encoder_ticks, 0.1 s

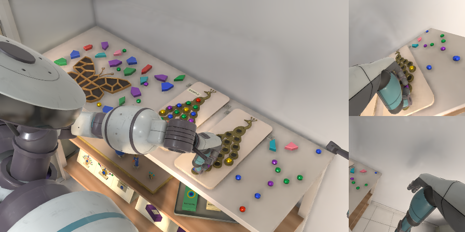R joints -22 112 44 113 73 -52 51, 719 -381 264, 0 0 -100, 100 0 0, 119, tips 21 -14 152, 30 130 154, 6 130 155. L joints 62 34 -57 122 14 -99 72, 632 74 19, 0 0 -100, -98 -22 0, 1, tips 24 -41 133, 28 -70 136, 9 -56 79. Torso joints 448. Base. Camera 2 -543 1083, 45 56 -69, 77 -64 -1
1795,3327,2553,3335,2875,1461,2628,119,21,-14,152,30,130,154,6,130,155,2758,2436,1405,3433,2211,926,2867,1,24,-41,133,28,-70,136,9,-56,79,448,0,0,2048

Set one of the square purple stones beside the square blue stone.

1794,3329,2553,3332,2876,1462,2627,119,21,-14,152,30,130,154,6,130,155,2753,2435,1401,3426,2207,934,2867,0,25,-50,129,29,-61,131,9,-56,79,447,0,0,2048
